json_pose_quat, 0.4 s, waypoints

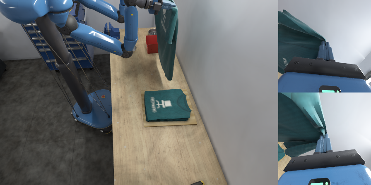R 649 -241 1594, 98 1 -20, 20 0 98, 3. L 645 181 1592, 98 2 -21, 21 0 98, 2. Base. Camera 349 -1059 1991, 10 58 -81, 99 -14 3
{"right": {"position": [0.649, -0.241, 1.594], "rotation": [0.444, 0.545, 0.550, 0.451], "gripper": 0.003}, "left": {"position": [0.645, 0.181, 1.592], "rotation": [0.441, 0.546, 0.553, 0.449], "gripper": 0.002}, "base": [0.000, 0.000, 0.000]}

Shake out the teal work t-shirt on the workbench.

{"right": {"position": [0.651, -0.242, 1.593], "rotation": [0.445, 0.545, 0.550, 0.451]}, "left": {"position": [0.646, 0.182, 1.592], "rotation": [0.440, 0.545, 0.553, 0.450], "gripper": 0.000}}
